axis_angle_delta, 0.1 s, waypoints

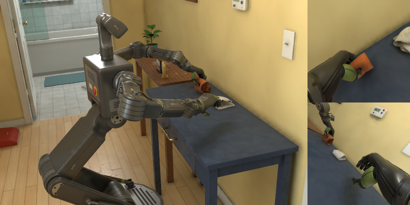R 378 -347 243, 57 28 -77, 69 34 64, 38, tips 15 20 124, 21 73 126, 4 73 125, -13 74 122, -28 76 109. L 590 76 199, 14 -1 -99, -99 7 -14, 13, tips 16 -46 120, 21 -75 125, 4 -74 124, -12 -71 121, -27 -85 110. Base. Camera -475 -1584 896, 39 84 -38, 90 -44 -5

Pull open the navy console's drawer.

right position: 0.0 0.0 0.0; rotation: -0.22 -0.98 -0.04 0.1; gripper: 3.8; thumb: 0.0 -0.1 0.0; index: 0.0 0.0 0.0; middle: 0.0 0.1 0.0; ring: 0.0 0.0 0.0; little: 0.0 0.0 0.0
left position: -3.3 0.6 5.5; rotation: 0.29 0.06 0.96 0.6; gripper: 0.0; thumb: 0.5 -2.7 -1.7; index: -0.1 2.3 -0.6; middle: 0.1 1.2 -0.3; ring: 0.0 0.5 -0.1; little: 0.0 0.3 0.0
base: 0.0 0.0 0.0
